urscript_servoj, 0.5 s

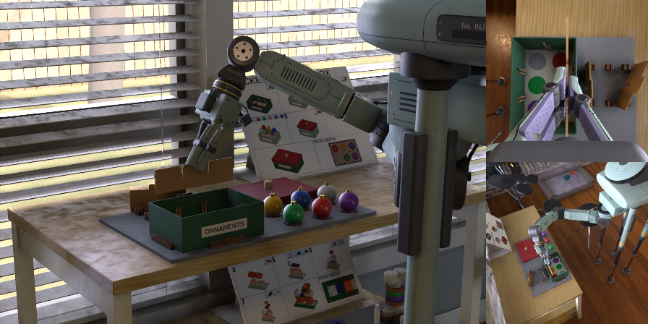R joints 42 87 -65 91 106 -92 -39, 763 124 159, 0 49 -87, 100 2 1, 2. Torso joints 608. Base. Camera -664 948 558, 81 -54 -24, -55 -83 0
servoj([0.7246, 1.5176, -1.1338, 1.5797, 1.8581, -1.6090, -0.6833])
rq_move(251)
set_torso([0.608])
set_base([0.000, 0.000, 0.0000])

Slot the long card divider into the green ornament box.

servoj([0.8101, 1.4870, -1.1354, 1.7606, 1.8832, -1.5912, -0.5952])
rq_move(254)
set_torso([0.606])
